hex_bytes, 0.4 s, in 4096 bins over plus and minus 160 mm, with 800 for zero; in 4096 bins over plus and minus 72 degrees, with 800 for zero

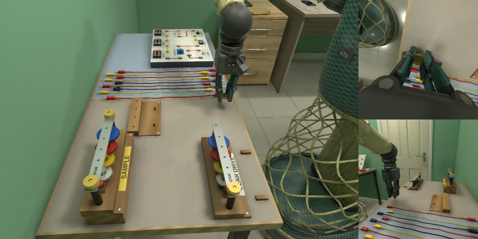R 152 445 655, 0 100 -1, -100 0 -6, 20. Camera 499, 0 65 76, 100 -1 0

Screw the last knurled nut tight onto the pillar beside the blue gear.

BC19445F6800800800FFF
